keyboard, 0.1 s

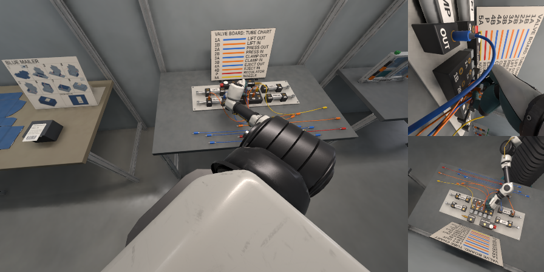R 266 621 671, 74 64 20, -26 0 96, 2, tips 17 34 106, 18 57 109, 6 45 63, -10 43 56, -22 42 51. Base. Head -45 60. Camera 695, 0 87 50, 100 0 0

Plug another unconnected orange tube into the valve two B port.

> a4 r1 x2
